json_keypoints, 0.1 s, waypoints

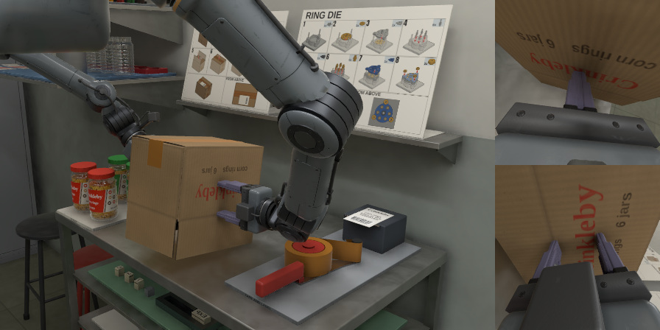R 427 -42 157, 4 100 -1, 6 1 100, 62. L 436 170 170, 11 -78 -62, -99 -14 0, 0. Base. Camera -354 -757 525, 74 62 -26, 64 -77 1
{"right": {"points": [421.9, -162.3, 158.6, 424.6, -42.7, 116.6, 429.1, -42.1, 198.2]}, "left": {"points": [423.5, 263.3, 244.2, 426.3, 168.5, 170.0, 446.2, 171.2, 170.0]}, "base": [0.0, 0.0, 0.000]}

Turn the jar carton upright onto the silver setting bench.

{"right": {"points": [422.3, -160.1, 170.8, 421.1, -40.1, 130.2, 433.0, -40.3, 210.7]}, "left": {"points": [424.6, 261.3, 256.3, 426.0, 166.7, 181.8, 445.9, 169.1, 181.8]}, "base": [0.0, -0.2, 0.000]}
